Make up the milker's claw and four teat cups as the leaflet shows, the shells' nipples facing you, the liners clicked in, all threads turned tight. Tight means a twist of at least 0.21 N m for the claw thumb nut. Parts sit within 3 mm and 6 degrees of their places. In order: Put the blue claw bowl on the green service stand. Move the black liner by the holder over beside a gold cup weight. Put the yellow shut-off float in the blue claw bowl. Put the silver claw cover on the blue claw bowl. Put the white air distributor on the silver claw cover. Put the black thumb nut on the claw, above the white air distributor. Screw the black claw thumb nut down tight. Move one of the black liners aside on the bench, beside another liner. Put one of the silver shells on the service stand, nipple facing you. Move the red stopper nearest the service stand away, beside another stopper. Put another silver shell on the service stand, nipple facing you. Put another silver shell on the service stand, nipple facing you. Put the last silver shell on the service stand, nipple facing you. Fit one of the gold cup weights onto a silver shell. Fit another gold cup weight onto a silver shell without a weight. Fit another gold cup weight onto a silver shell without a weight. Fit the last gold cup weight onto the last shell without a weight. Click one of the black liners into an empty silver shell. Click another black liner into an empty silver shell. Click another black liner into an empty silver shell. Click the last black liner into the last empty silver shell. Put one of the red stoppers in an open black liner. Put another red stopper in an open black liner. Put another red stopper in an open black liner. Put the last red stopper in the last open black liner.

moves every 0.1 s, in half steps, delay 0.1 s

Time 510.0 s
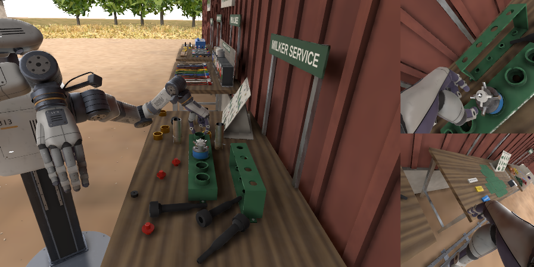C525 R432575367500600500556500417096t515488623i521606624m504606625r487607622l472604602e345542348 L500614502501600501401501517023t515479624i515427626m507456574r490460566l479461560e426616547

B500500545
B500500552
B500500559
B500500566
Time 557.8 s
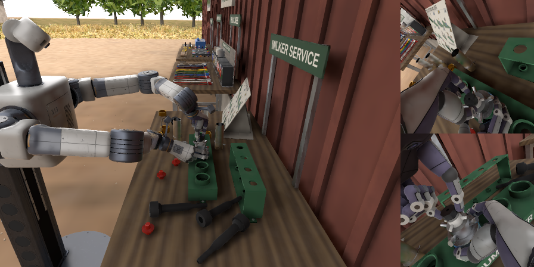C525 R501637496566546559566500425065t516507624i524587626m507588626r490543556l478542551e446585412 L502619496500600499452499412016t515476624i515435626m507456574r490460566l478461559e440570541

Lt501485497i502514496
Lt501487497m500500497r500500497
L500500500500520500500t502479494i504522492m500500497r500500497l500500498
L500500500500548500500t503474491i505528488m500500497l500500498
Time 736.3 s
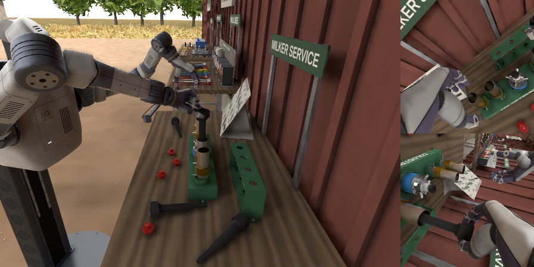C525 R501583470586551502498501600031t515524623i524571625m506571624r490543556l478542551e412523388 L485573530500600500400500502065t515493624i521413625m504414625r487413622l472412609e419575583

R500560500e529552480
R497546501
R497534501
R499534502
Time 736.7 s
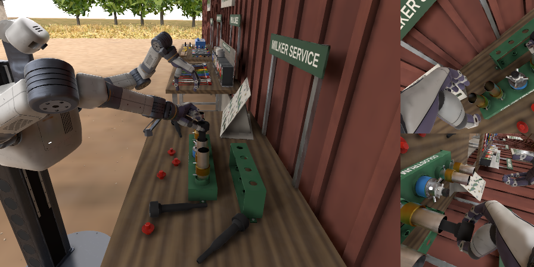C525 R501595470586551502498501600032t515523623i524571625m506571624r490543556l478542551e419534383 L485573530500600500400500502065t515493624i521413625m504414625r487413622l472412609e419576583

R501534498t503528491m499488496
R501534498
R500530500
R499526502
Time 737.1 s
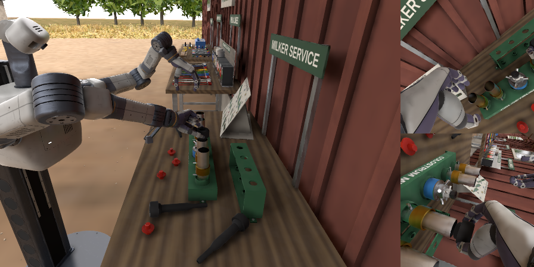C525 R501602470586551502498501600037t515520624i524573625m505573625r490543556l478542551e422541381 L485573530500600500400500502065t515493624i521413625m504414625r487413622l472412609e419576583

hold
hold
R498500499
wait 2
R500502500t506547481i498476493m500478492
R500504500t507552476i497473491m500475490
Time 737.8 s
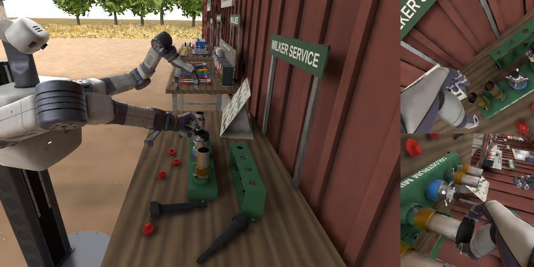C525 R501605470586551502498501600041t515518624i524574625m505575625r490543556l478542551e423544381 L485573530500600500400500502065t515493624i521413625m504414625r487413622l472412609e419576583

R500506500t507553475
R500510500m499474490
R500514500t507554474i497472491
R501516498
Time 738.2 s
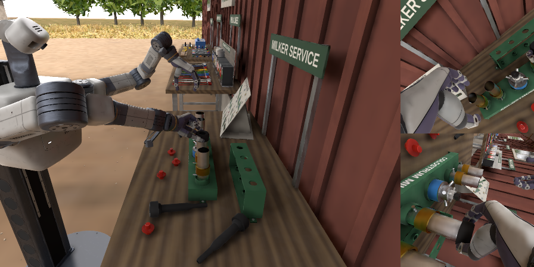C525 R501605470586550502498501600042t514517624i524574625m506575625r490543556l478542551e423545381 L484573530500600500400500502065t515493624i521413625m504414625r487413622l472412609e419576583

R501520498
R501524498
R501528498
R503530499
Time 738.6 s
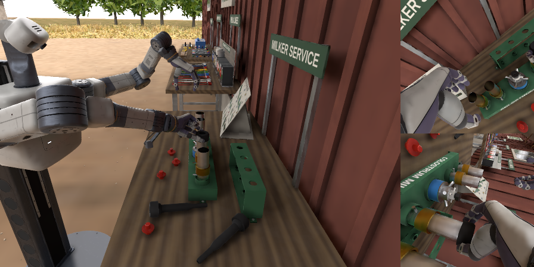C525 R501606470587550502498500600044t513516624i523575625m505575625r490543556l478542551e424547380 L484573530501600500400501502065t515493624i521413625m504414625r487413622l472412609e419576583

R504534497t509555474m500473489
R504538497
R504540497497500505500
R504540497
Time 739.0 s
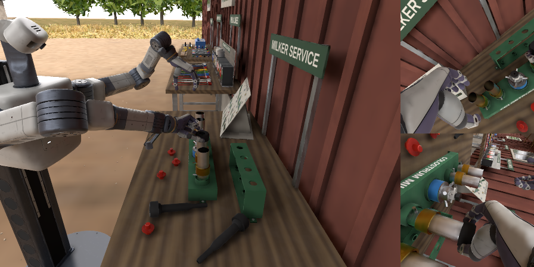C525 R501606470587549502498499600044t510516624i522574625m504575625r490543556l478542551e424549379 L484573530501600500400501502065t515493624i521413625m504414625r487413622l472412609e419576583

R504532500
hold
hold
hold
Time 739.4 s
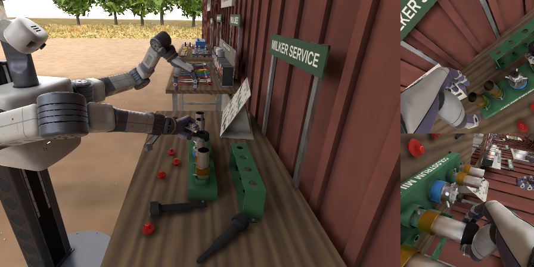C525 R501608470587549502498499600042t506517623i523571625m503577625r490543556l478542551e425550379 L484573530501600500400501502065t515493624i521413625m504414625r487413622l472412609e419576583

R505522498
R505514498
R504508500
R503502499t510543486i498482495m502477493
Rt502516498i499494499m501492499
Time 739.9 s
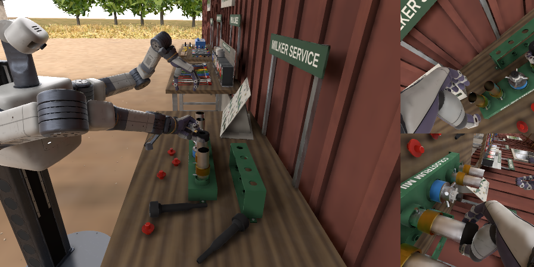C525 R501607470587550502498500600042t508517624i524571625m503577625r490543556l478542551e424548380 L484573530501600500400501502065t515493624i521413625m504414625r487413622l472412609e419576583

Rt499499500i499501500m499501500
R502504501t499497500i499503500m499503500
Rt499496499i499505500m499505500
Rt504487499i500515500m501514499r500498503l500499504
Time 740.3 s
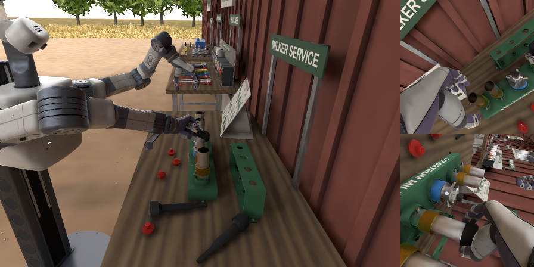C525 R501607470586551502498500600047t507514624i524573625m503579626r490543556l478542551e424547380 L484573530500600500400500502065t515493624i521413625m504414625r487413622l472412609e419576583

Rt507489500i500515500m502511500r500497504l500499503
Rt507495501i500508500m503504500r500498506l501498506
Rt504502501m502496500l500500503
Rl500500503
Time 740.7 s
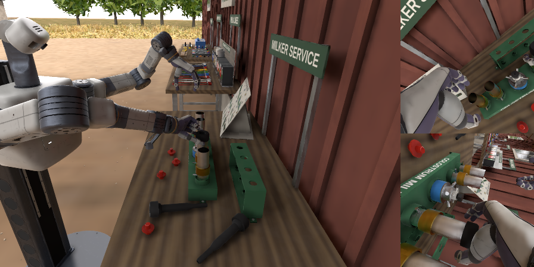C525 R501607470586551502498501600071t513503624i524588625m505591626r490540560l478540554e424547380 L485573530500600500400500502065t515493624i521413625m504414625r487413622l472412609e419576583

Rt501503500r500500502l500500502
Rr500500502
Rm501500500r500500502
Rr500500502l500500501
R500494500
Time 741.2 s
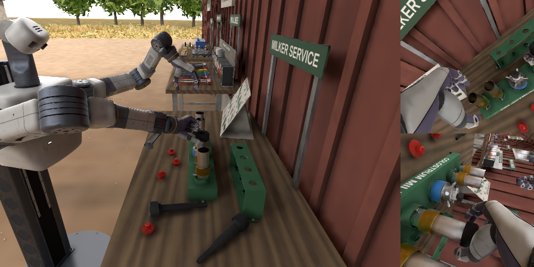C525 R501607470586551502498501600064t515507624i524587625m506586625r490540564l478540558e424547380 L485573530500600500400500502065t515493624i521413625m504414625r487413622l472412609e419576583

R500482500
R500460500r500500501
R500434500l501499501
R487424500504506506500t500513500i500488500m500488500
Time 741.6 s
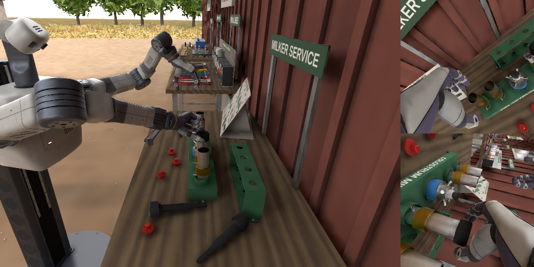C525 R501602470586551502498501600064t515507624i524587625m507586625r490540566l478540559e423543381 L485573530500600500400500502065t515493624i521413625m504414625r487413622l472412609e419576583

R462432500509518518500
R440452501515528529500t500512500i500488500m500488500
R427462501519536535500t500510500i500489500m500489500
R428470499522540539500t500508500i500495500m500495500
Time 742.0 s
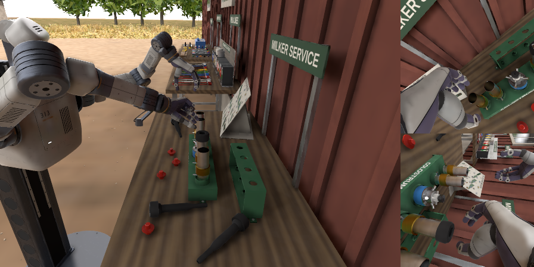C525 R492590470578563495512493599038t515520624i524574625m507574625r490540566l479539560e414526386 L485573530500600500400500502065t515493624i521413625m504414625r487413622l472412609e419576583

R438472500522540539500t500502500i500495500m500494500e446436530
R458476500522538539500t500503500i500497500e466464515
R479478501522538539500t501509498i499494499m499493498r500500499l500500499e496496494
R504484500521540541500t500502500i500499500m500499500r500500499l500501500e527530480
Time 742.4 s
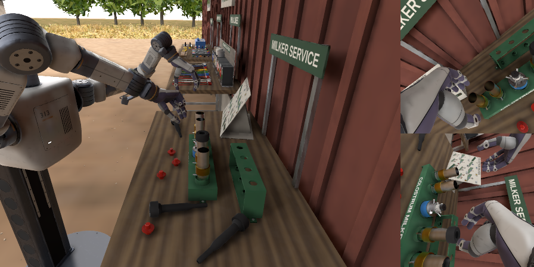C525 R480585469556582488541486590026t515526624i524567625m507566626r490540566l479539560e404514391 L484573530500600500400500502065t515493624i521413625m504414625r487413622l472412609e419576583

R529490498521540541500t501512497i499494499m500494498r500500498l500500499e543546487
R554494499521538541500t500497501i501502501m500503501r500500501l500500501
R574496502522538539500r500500501
R584498504522538539500m500504501
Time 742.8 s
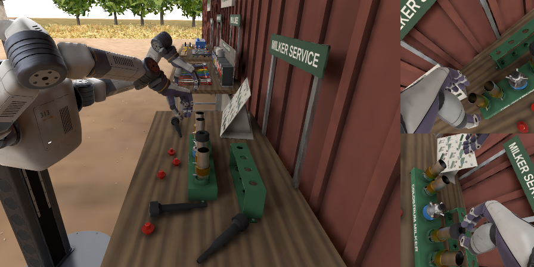C525 R486583469527596489567489573016t516532623i523564625m506564625r490540566l479539559e411521389 L485573530500600500400500502065t515493624i521413625m504414625r487413622l472412609e419575583

R585498502521536536500i500501500e558582540
R571502500516530527500e549578536
R546510495511520518500e533558524
R523512498505510509500e516532514
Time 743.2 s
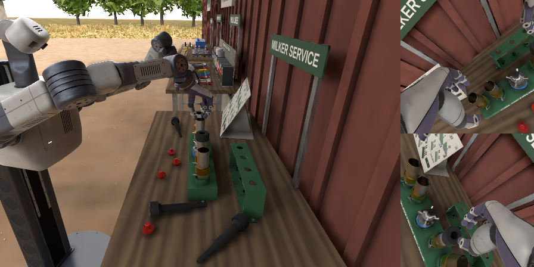C525 R501584470502600498584499555023t515528624i524566626m506566625r490540566l479539560e422537396 L485573530500600500400500502065t515493624i521413625m504414625r487413622l472412609e419575583

hold
hold
R500500500501500498500
hold
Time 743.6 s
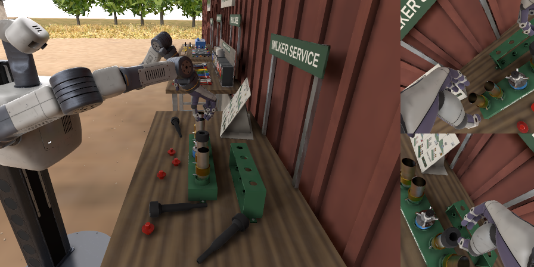C525 R502585470500600500585501553023t515528624i524566626m506566625r490540566l479539560e424541398 L485573530500600500400500502065t515493624i521413625m504414625r487413622l472412609e419575583

R501500498
hold
hold
R500510500
R500524500e507516494
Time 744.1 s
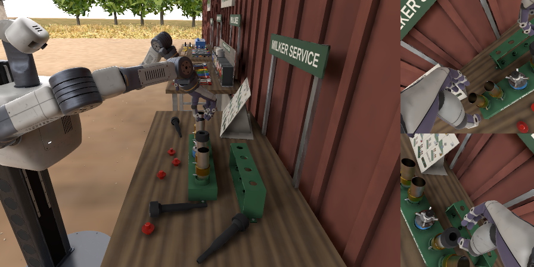C525 R502585470500600500585500553023t515528624i524566626m506566625r490540566l479539560e424541398 L485573530500600500400500502065t515493624i521413625m504414625r487413622l472412609e419575583

R500540500e512530488
R502548501e515538487
R500544500e512534488
R500534500e509528491
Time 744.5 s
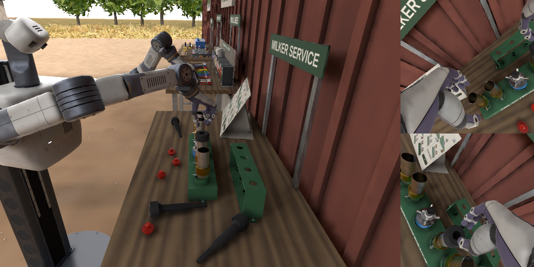C525 R503592470500600500585500553023t515528624i524566626m506566625r490540566l479539560e426546396 L485573530500600500400500502065t515493624i521413625m504414625r487413622l472412609e419575583

R500518500
hold
R500500500
hold
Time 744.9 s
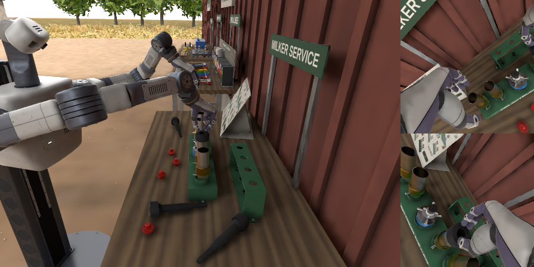C525 R502596470500600500585500553023t515528624i524566626m506566625r490540566l479539560e427549394 L485573530500600500400500502065t515493624i521413625m504414625r487413622l472412609e419575583

hold
R500502500
R500504500e504510500
R500508500e505514498
R500510500e506518496
R500512500e504518495
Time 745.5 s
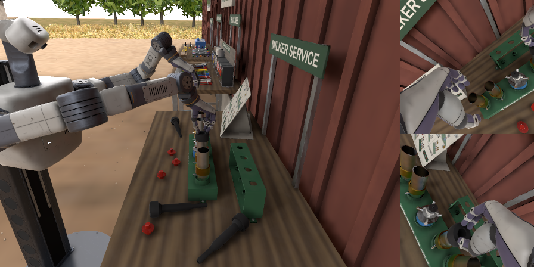C525 R503597470500600500585500553023t515528624i524566626m506566625r490540566l479539560e428551394 L485573530500600500400500502065t515493624i521413625m504414625r487413622l472412609e419575583

R500512500e504518495
R500518500e505520498
R500522500e507520499
R500526500t500499500e507522499
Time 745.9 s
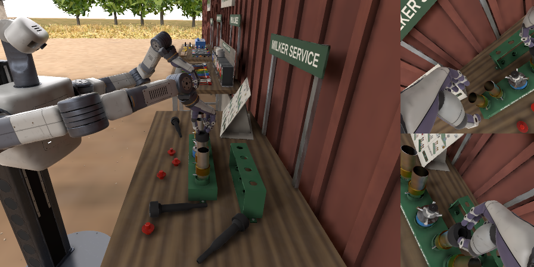C525 R502598470501600501585499553023t515528624i524566625m506566625r490540566l479539560e429554393 L484573530501600500400501502065t515493624i521413625m504414625r487413622l472412609e419575583

R502532501
R502536501
R502542501t499499501
R502546501
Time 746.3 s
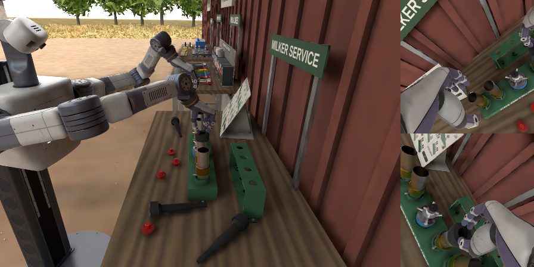C525 R502598470501600501585499553023t515528624i524566625m506566625r490540566l479539560e429556393 L484573530501600500400501502065t515493624i521413625m504414625r487413622l472412609e419575583

R502550501t500503500i500498500m500498500r500500499l500500499
R502554501t501509498i499494498m500495498r500500497l500500497
R504556502t502514497i499491498m500492498l501500497
R508506502499500502500t502512497i499492498m500495498r500500497
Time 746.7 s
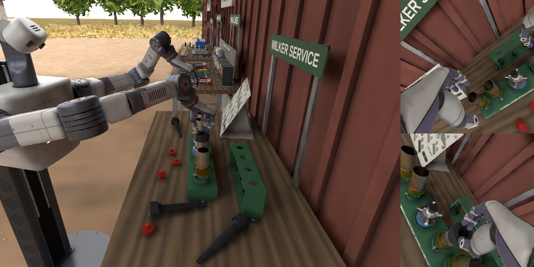C525 R502598470501600501585498552019t514530623i523566625m506563624r490540564l478539558e429556393 L483573530501600500400501502065t515493624i521413625m504414625r487413622l472412609e419575583

Rt502509498r500500497l501501497
Rt500497501i500500501m500503501r500500497
R498502499t500497501m500503501r500500497
Rt500499501i501505502m500502501r500501498l500500498
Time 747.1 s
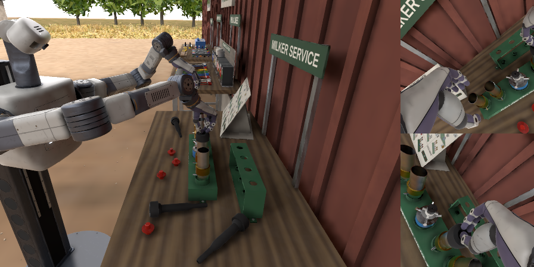C525 R503599470500600501585499552007t516537622i522558623m506560623r490540561l479540555e429556393 L485574530500600500400500502065t515493624i521413625m504414625r487413622l472412609e419576583

Rt500503499i501502500r500501498
Rt499491502i501507501m500505501r500500506l500499505 Ll500499499
Ri501509502m500505502 Lt500502500i500497500m500498500r500502500
Ri501510502m500506502 Lt500508501i501491501m500493501r500516496l500505501
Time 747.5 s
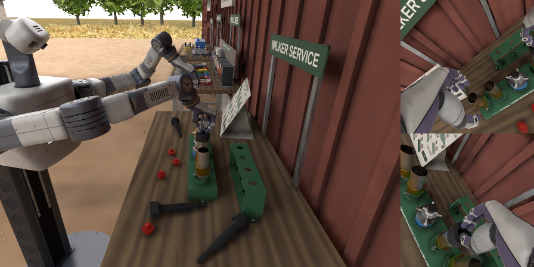C525 R503598470501600501585499552011t515535622i523561624m506563624r491540562l479539556e429556393 L485573530500600500400500502065t515493624i521413625m504414625r487413622l473412610e419575583

Rt500491502i501509502m500504502 Lt500514500i502488501m501487501r501539478l504531495
Rt500492502m500503501 Lt500516498i502485498m502483500r502542459l506547473
Rt500492502m500503501 Lt500511498m502487499r503529455l505540453
Rt500492502i500497500 Lr502510469l502515456
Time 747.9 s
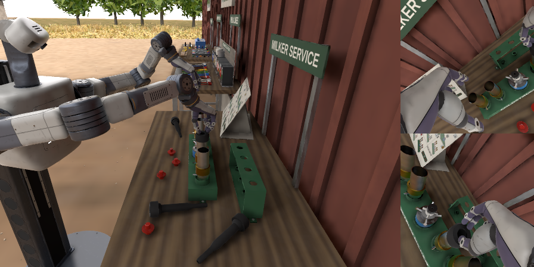C525 R503598470501600501585499552023t515530624i524571626m506566625r490540566l479539559e429556393 L484573530500600500400500502095t515508624i523398626m506398626r489456591l478456595e419575583

Lm500497500r501502487l500500477
Ri500496499 Ll500497493
Rm500501500 Lr500500498l500499497
Rt499497500m500498500 Lr500499496
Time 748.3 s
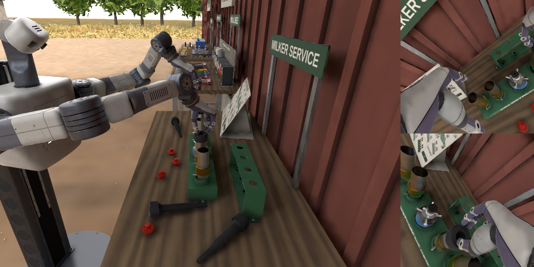C525 R503598470500600501585499552027t516525625i524567625m506569626r490540566l479539559e429556393 L484573530500600500400500502096t515512623i523399626m506393625r490461570l479461561e419575583

hold
Rt499499500m500498500 Lr500500498
hold
R500508500t499500500
Rt499501500
hold
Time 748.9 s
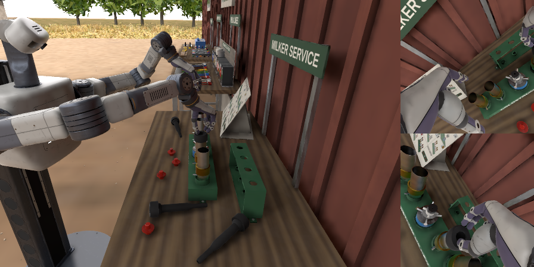C525 R503598470500600501585499552026t515525625i524566625m506566626r490540566l479539559e429556393 L484573530500600500400500502096t515512623i523399626m506393625r490460566l478461560e419575583

Lt500498501i501498500m500501500
R500500500497500501500t499500500 L499506506498500499500t500483502i500509500m500512500
R498486499m500500499 L497514516496500498500t500484501
R494464493 L490526540493498497500i500510499m500511499
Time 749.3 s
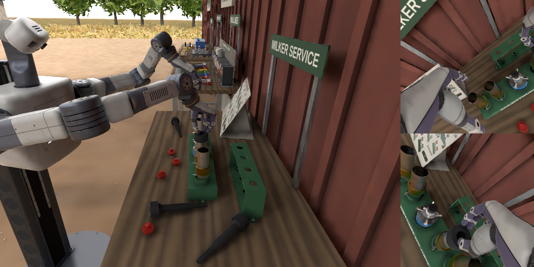C525 R503598470500600500585500552025t515526624i524566625m506567626r490540566l479539559e429555393 L484574530501600500400501502095t515508624i524400626m506396626r490460566l478461560e419576583

R488440479500504500500t501501500 L481538564489496495500t500499500i501500500m500501500
R474442451500510500500 L473550582485496493500t500492500i500505500m500507500r500500499l501500499
R458462419500516500500 L470558592482496492500t500498500i500504500m500505500r500499500l501500500
R451480398500520500500 L469562596480496491500i500503500
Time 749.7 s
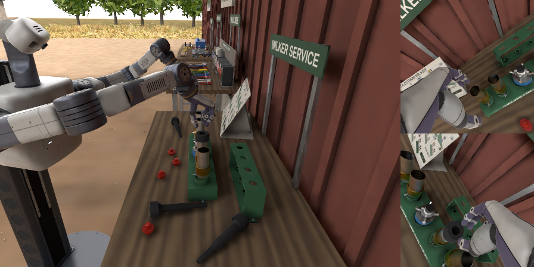C525 R500589465500600500587500550024t515527624i524566625m506567625r490540566l479539559e427550389 L482581542504600493400504500073t515496625i524408626m506406625r490460566l479461559e400574592

R450486390500522500500 L470560598481496489500t500496500i500501500m500503500e346452512
R449486392499522502500 L471562599481496489500t500501500e377472500
R447488396499520502500 L472564602480494491500e403490495
R449488397499520502500 L471564601480494491500
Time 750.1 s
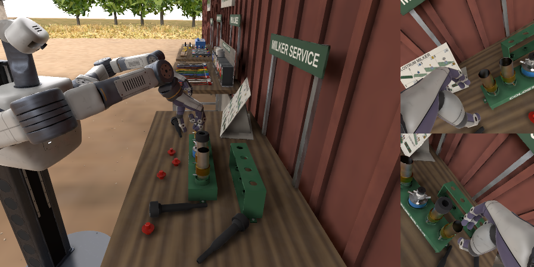C525 R490585444500600500593500536024t515527624i524566625m506567625r490540566l479539559e419545368 L475594561511597480401510497064t515491625i524412626m506412625r490459566l479461560e369565596

R448488394499522502500 L471564601483494490500
R448486394499522502500 L471564599483496490500
R448486394499520502500e429494425 L471564599482496492500
R450486395499520502500e426496430 L471566599482496492500
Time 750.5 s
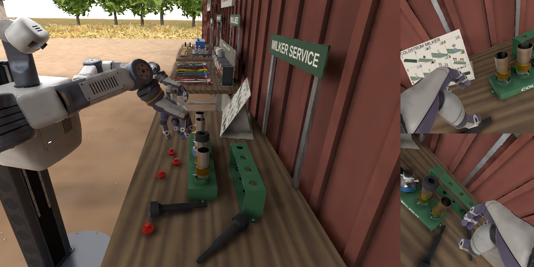C525 R479583423500600500598500522024t515527624i524566625m506567625r490540566l479539559e406543350 L470606581518593468402516492066t515494625i524412626m506413625r490459566l479461560e355567594

R449486397499520502500e425504434 L470566597482496492500
R450486395499522502500e424508440 L470566597482496492500
R448486394499522502500e422508446 L470564597482496492500
R450488395499522502500 L472564597485496491500
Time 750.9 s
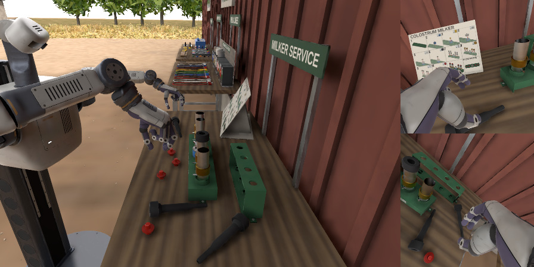C525 R469580401500600500600500508024t515527624i524566625m506567625r490540566l479539559e391544336 L464619600525586456403521486066t515494625i524412626m506413625r490459566l479461560e351578594

R448486394499520502500 L471566599485496491500e529562500
R450486395499520502500 L475566587484496492500e538570498
R449486397499520502500 L482566571485496493500e544576492
R452488400499520502500 L491560542489496495500e537566491
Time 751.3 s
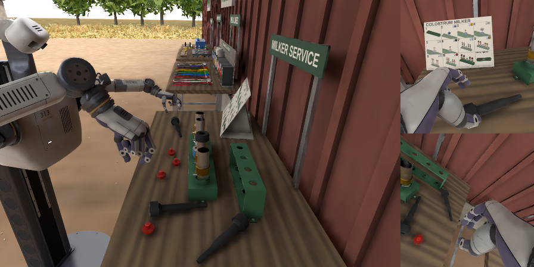C525 R458577380499600500600501493024t515527624i524566625m506567625r490540566l479539559e374547326 L458632619532578447405525481066t515494625i524412626m506413625r490459566l479461560e356591594

R454488408500518500500 L501544512e522548490
R464492426500516500500 L504526495e508530493
R475494449497510501500
R487496472497506501500
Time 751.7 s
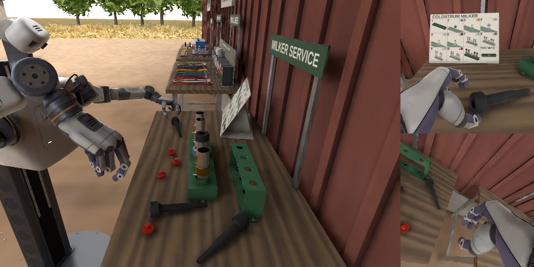C525 R449574361499600501598501480024t515527624i524566625m506567625r490540566l479539559e360553321 L458641624534575443406526478066t515494625i524412626m506413625r490459566l479461560e361602592

hold
hold
hold
hold
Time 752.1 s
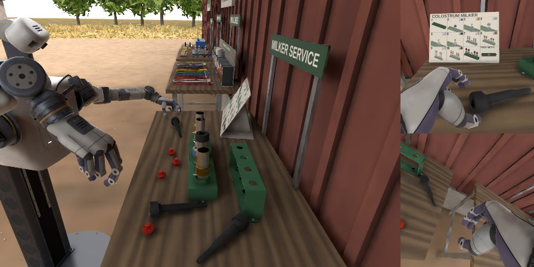C525 R448574358499600500597501477024t515527624i524566625m506567625r490540566l479539559e358554320 L458642624534575443406526478066t515494625i524412626m506413625r490459566l479461560e361602591

L505508494
L511516485502500501500
L515528478
L515532476
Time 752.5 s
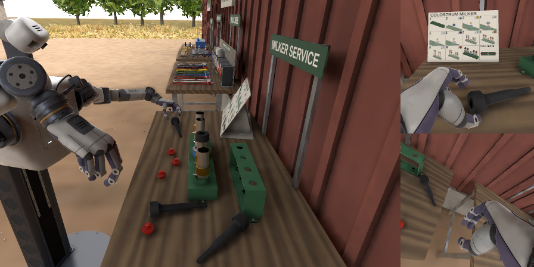C525 R448574358499600499597501477024t515527624i524566625m506567625r490540566l479539559e358554320 L459644622534576444406526478066t515494625i524412626m506413625r490459566l479461560e361603591

L512530479
L509522486
L503512493
hold
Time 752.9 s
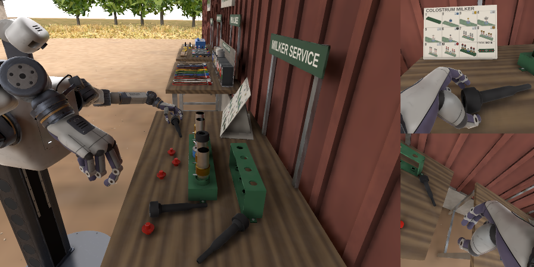C525 R448574358499600499597501477024t515527624i524566625m506567625r490540566l479539559e358554321 L462649618534576444406526478066t515494625i524412626m506413625r490459566l479461560e362606590

hold
Lt500496500i500504500m500505500
hold
Lt500496500i500504500m500505500
Lt500496500i500504500m500505500
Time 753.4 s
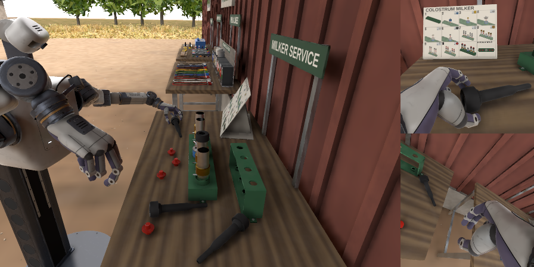C525 R448574358499600499597501477024t515527624i524566625m506567625r490540566l479539559e358554321 L462650618534576444406526478060t515491625i524415626m506416625r490459566l479461560e362606590

Lt500496500i500504500m500505500
Lt500496500i500504500m500505500
Lt500501500i500505500m500505500
Li500505500m501500500
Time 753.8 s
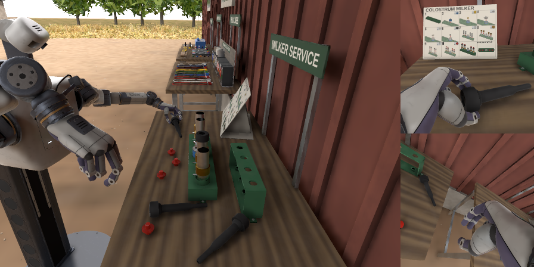C525 R448574358499600499597501477024t515527624i524566625m506567625r490540566l479539559e358554320 L462650618534576444406526478052t515488625i524420626m506421625r490459566l479461560e362606590

Li500505500m500499500
Li500506500
Lt501487499i500506499m500507499r500500499l500500499
Lt502474496i499512498m500514497r500500497l500500497
